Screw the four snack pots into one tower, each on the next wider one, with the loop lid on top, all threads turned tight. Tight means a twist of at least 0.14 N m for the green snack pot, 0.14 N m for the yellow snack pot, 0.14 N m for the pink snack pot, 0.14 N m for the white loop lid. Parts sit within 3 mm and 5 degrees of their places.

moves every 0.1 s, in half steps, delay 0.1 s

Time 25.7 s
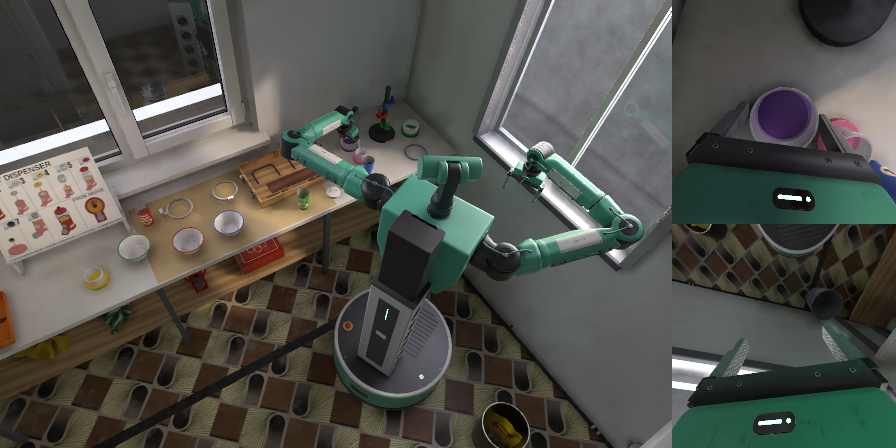C553 R691843543500600500420500560110e742801467 L530900672521595521573499432086e466826586

hold
hold
L501498499500500500494
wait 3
L503472506500502500500
L513446512500506500500
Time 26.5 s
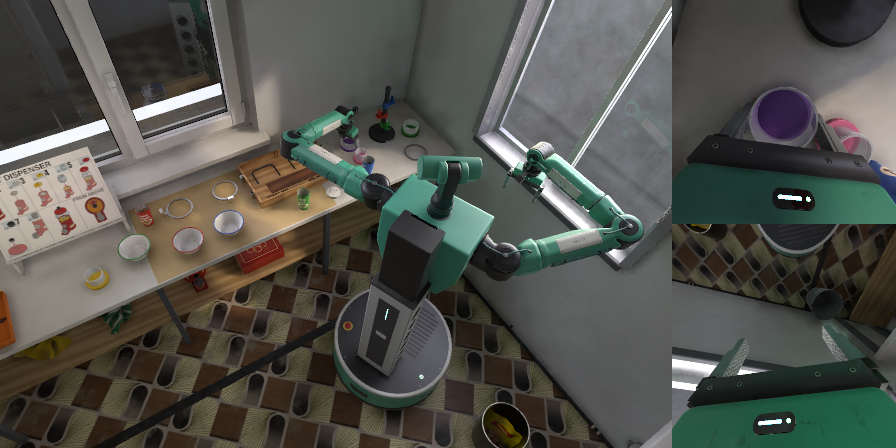C553 R690843543500600500420500560110e742801467 L530899673521596521573499432086e467825586

L544422509501514501500
L575416497501524501500
L601424472500530500500
L610446448500530500500
L611476427500530500500
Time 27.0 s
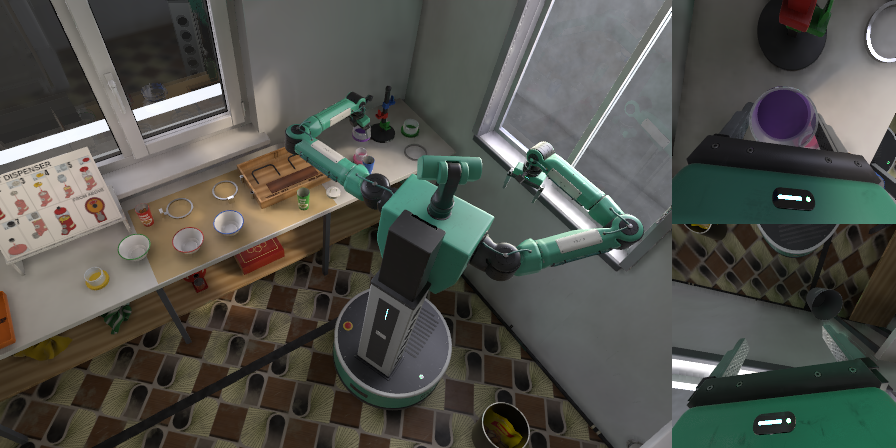C553 R691843543500600500420500560110e742801467 L550881669524596517557500418086e472822593

L605500415500530500500e527484523
L600522407500532500500e526484525
L591538404500532500500e528488526
L578554406499530499500e526496525
L567558412499526499500e526496525
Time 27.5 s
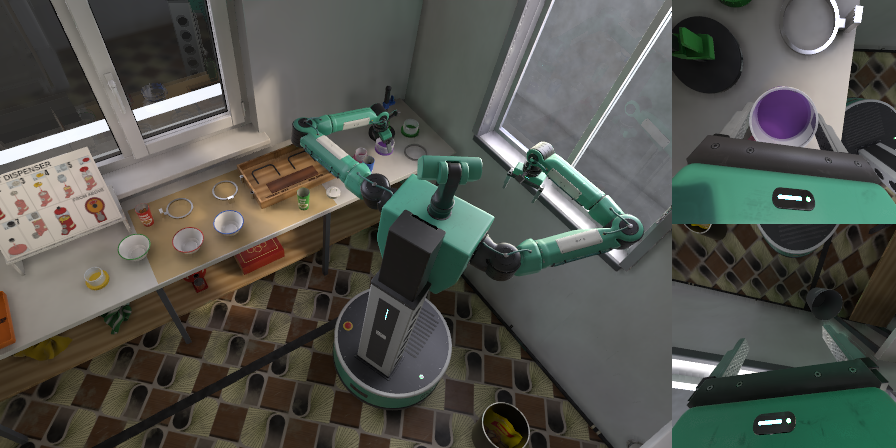C553 R691843543500600500420500560110e742801467 L575888647527596510533501406086e478819599

L548552429499520499500e522498521
L530538451500516497500e519498515
L514526474
L504520490
L499518499
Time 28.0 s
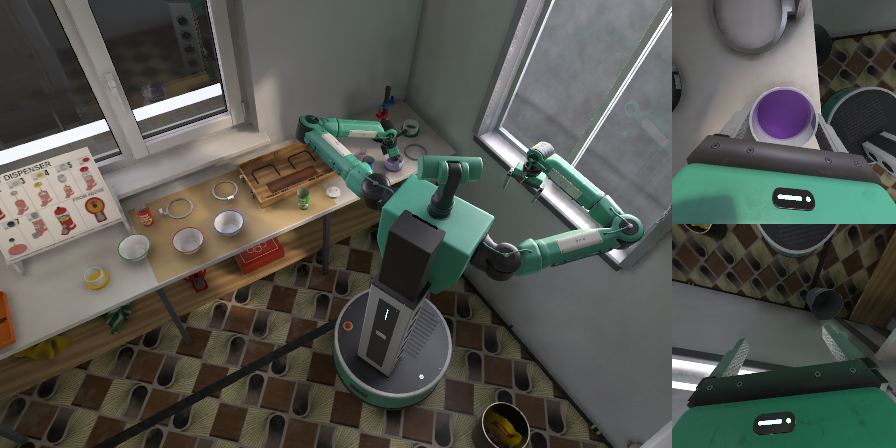C553 R691843543500600500420500560110e742801467 L582898636529595506522500402086e482819602

L499514499
L499508499
hold
L499500499501500501500
hold
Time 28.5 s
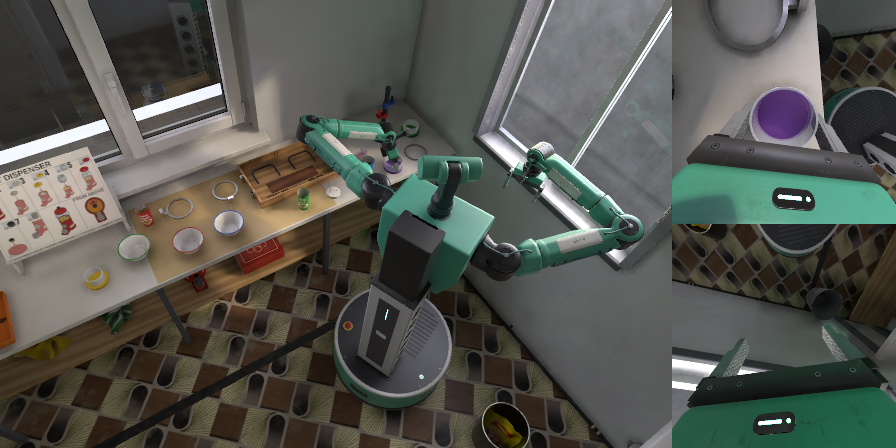C553 R691843543500600500420500560110e742801467 L582900636529595506522500402086e482819602

hold
L500500497501500501516
R497500500500502500500 L499496499501498501500
R480502512500510500500 L499478499500488503500
R458506529500522500500 L500452503499476504500
R433510547499534501500 L512434517497462509500
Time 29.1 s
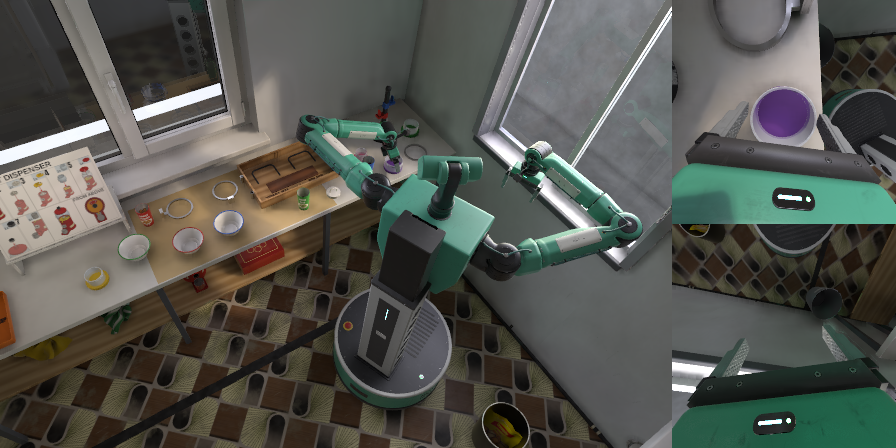C553 R687844546500600500425500566110e741800472 L582896636527596508530500405102e482819602

R417514561497544503500e466482600 L525430538496452510500
R407520569496550507500e457484606 L543450565495446511500
R404522572495554511500e453490604 L555474588493442510497e600460557
R401522572495556514500 L559490598492440509500e613462558
R401524572495558514500 L556494600492440509497
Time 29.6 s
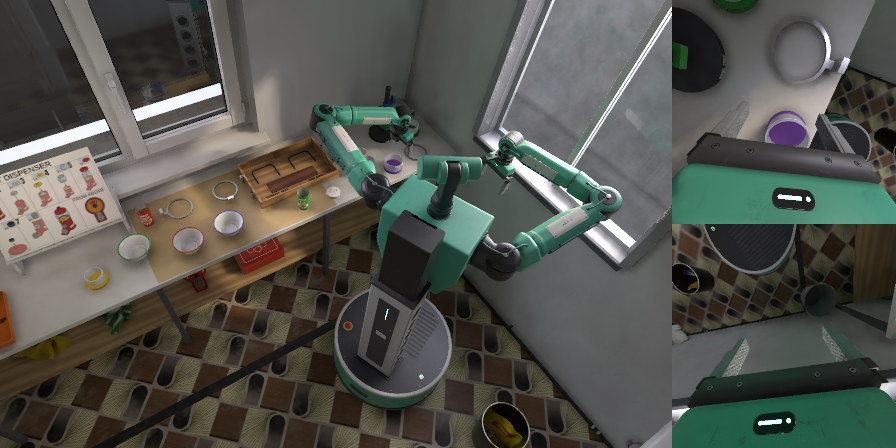C553 R663849564492600496461500592110e730797498 L593886655513598512571499430099e502810614

R401526572498560517500 L552494602493440507500
R403528573499560518500 L548492603492440506500
R406530576502562521500 L544494605490440504500
R404534577505564524500e458526559 L539494607490442504500
R409538579508566527500e459526552 L534502604490444504500
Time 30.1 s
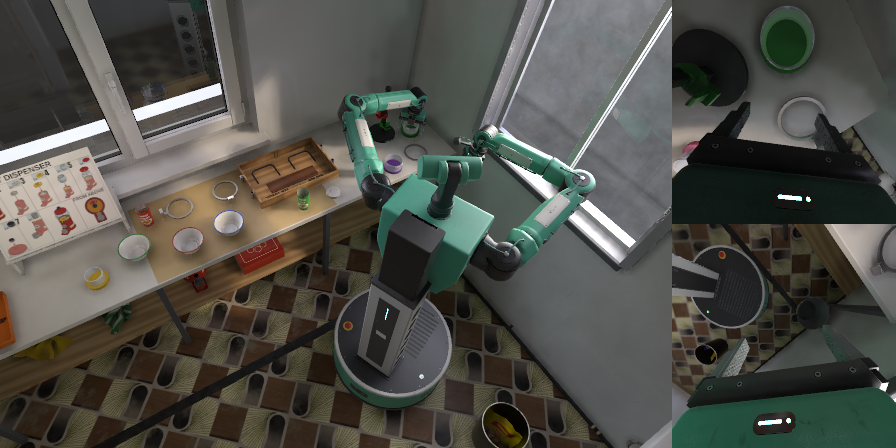C553 R637857584475597504515500599110e717801517 L605885683502600506597500477096e532809623

R410540580509566528500 L526508594490450502500
R414544581515562531500 L514514569494462500500
R416548583519556532500 L507516545497474500500
R417554578525536535500 L499510521500486500500
R420558576528516538500
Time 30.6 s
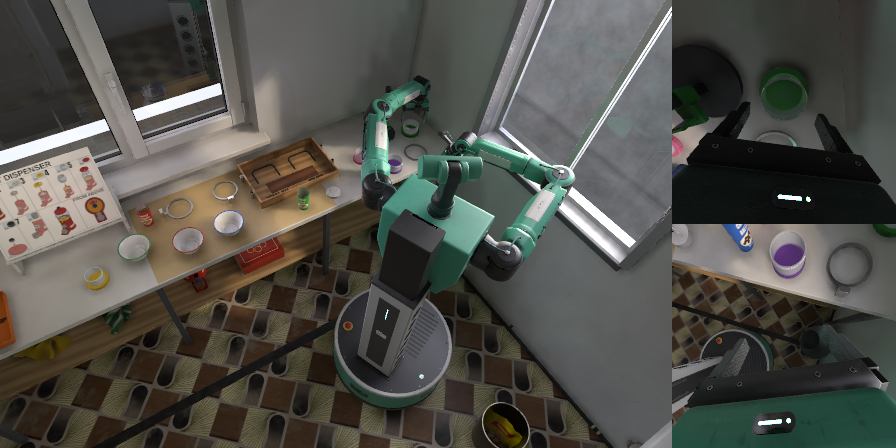C553 R614870606458585531560500580110e708811529 L609888699500600499600500508096e554817625

R425564573534504543500
R431568570539500546500e480636512
R443566559542500548500e483644498
R453558546541500547500
R468542530532500539500
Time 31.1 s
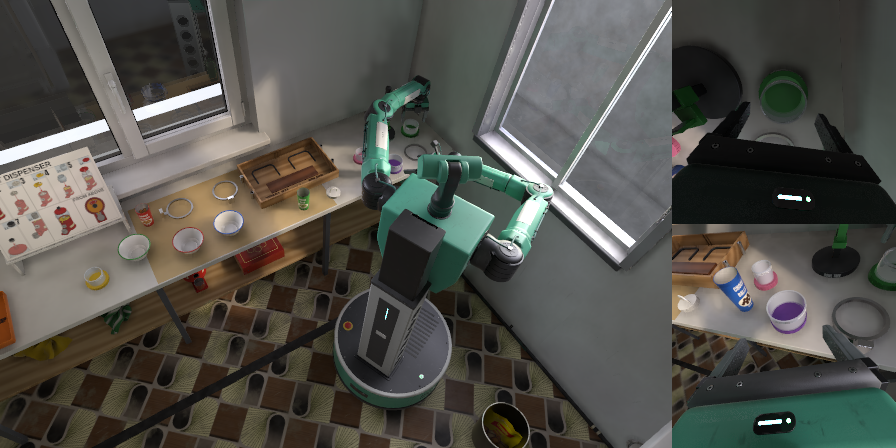C553 R597887623431549553561501579110e702844531 L609888699500600500600500508096e554817625

R482524519523502528500
R493510507514502514500
hold
hold
hold
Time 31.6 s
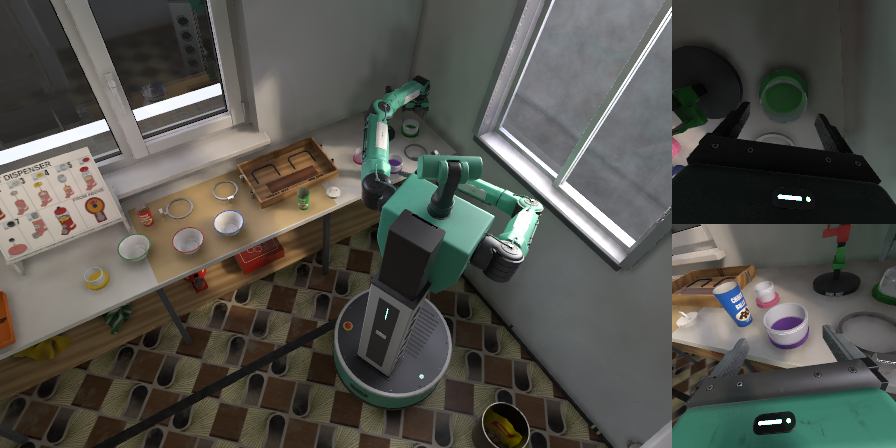C553 R595890625426534558562500579110e700856529 L609888699500600500600500508096e553817625

R500498497
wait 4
R500496494
R500494492
R500494492
L500496494
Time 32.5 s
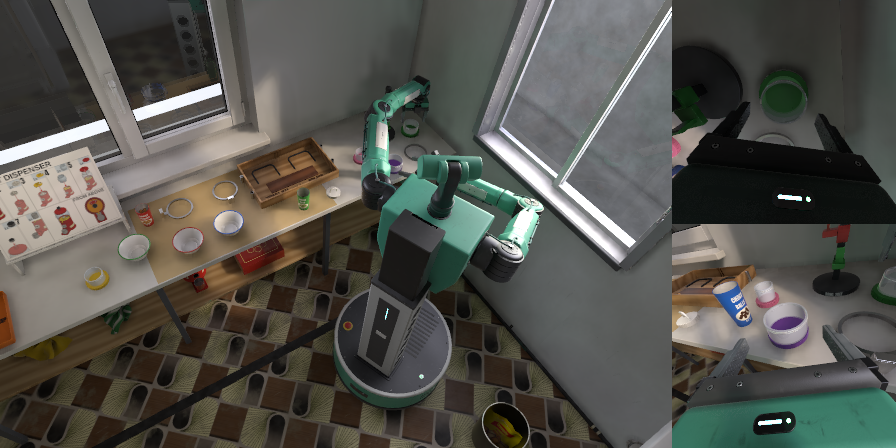C553 R595890625426534558562499579110e700855528 L609888699500600500600500508096e554817625

hold
hold
R496498496 L500500497
R487506505 L499512499
R476516516 L497528500500500500496
R465528528 L497542503
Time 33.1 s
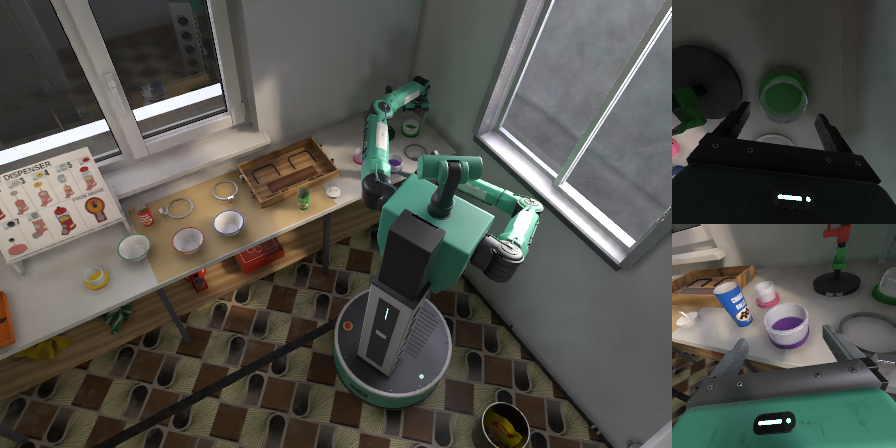C553 R593891626426534558562500579110e697857530 L608890699500600500600500508096e554819625

R458534535500500500497 L500546503
R456536535 L500540500
R458530532500500500495 L500528497
R468524522 L498512496
R478514515 L500502494500500500497
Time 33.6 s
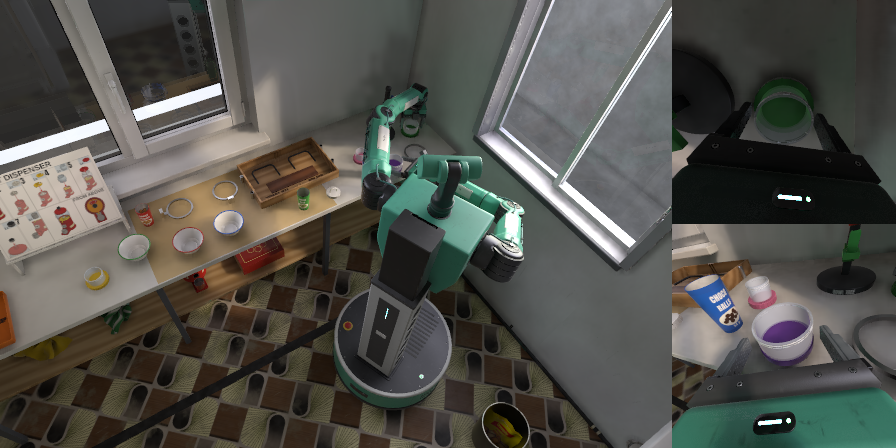C553 R583900636426535557561500579102e681868533 L608901700500600500600500508092e557824625

R489506506501502501500
L500496497
L500496497
hold
hold
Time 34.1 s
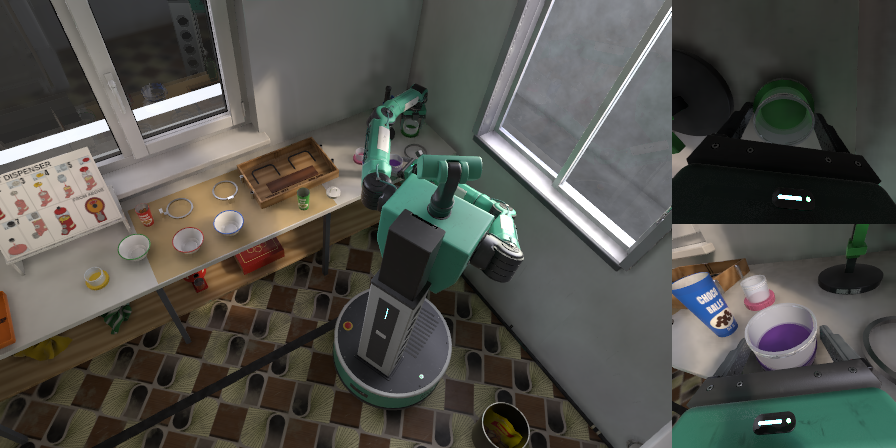C553 R581902637426534558562500579102e679869533 L608901700500600500600500508089e557824624

R500496497500500500480 L498496496500500500482
hold
hold
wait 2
R498498496500500500493 L500496497501500501495
R498498496500500500504
